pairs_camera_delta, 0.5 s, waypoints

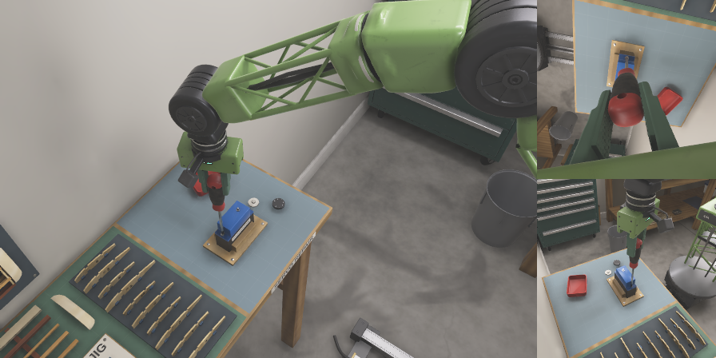R -104 23 997, 1 62 78, -98 -13 11, 31. Base. Camera 1886, -1 -62 -79

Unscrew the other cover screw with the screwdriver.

position x=-2 y=+2 z=+2 rotation rx=-0.4 ry=-29.0 rz=-37.2 grip=-31 | base forward=+0 left=+0 turn_left=+0.0
